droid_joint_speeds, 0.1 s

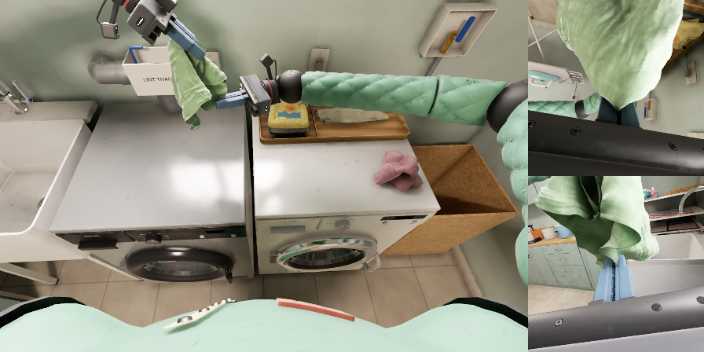R joints 72 35 -94 103 -2 45 -110, 645 116 294, -39 92 6, 92 39 4, 2. L joints 112 60 -105 125 121 -51 146, 627 135 443, 1 -65 -76, 100 1 1, 2. Torso joints 827. Base. Head 0 56. Camera 136 2 724, 55 0 -83, 0 -100 0

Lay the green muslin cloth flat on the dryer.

[0.32, -0.05, -0.22, -0.05, -0.16, 0.22, 0.40, 0.95, -0.09, 0.12, 0.08, -0.10, 0.19, -0.27, -0.45, 0.98, 0.000, 0.000, 0.000, 0.00, 0.00, 0.00]
